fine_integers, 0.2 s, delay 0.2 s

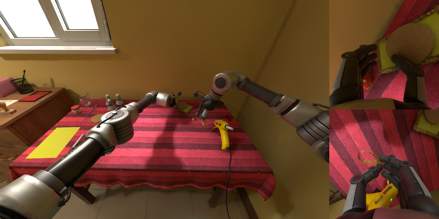R 635 -202 109, 17 20 -97, 93 -36 9, 0, tips 0 -12 144, 23 -2 144, 0 6 147, -23 -2 144. L 891 -63 42, 77 -32 -55, -63 -46 -62, 33, tips 0 26 144, 23 -25 146, 0 -25 147, -23 -25 147. Base. Camera 136 1 521, 80 1 -59, 1 -100 0
63504,-20171,10929,-25076,-17362,-3912,25,0,-1170,14399,2303,-173,14418,0,625,14706,-2303,-181,14424,89116,-6255,4205,-21196,14923,-13646,3328,0,2606,14428,2303,-2477,14648,0,-2492,14658,-2303,-2488,14676,0,0,0

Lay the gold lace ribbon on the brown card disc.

72791,-18975,10772,-25481,-15206,-6610,0,0,-382,14089,2303,-198,14416,0,-238,14396,-2303,-127,14419,89129,-6250,3827,-21175,14963,-13587,4007,0,3308,14629,2303,-2489,14642,0,-2504,14652,-2303,-2552,14665,2,0,-1
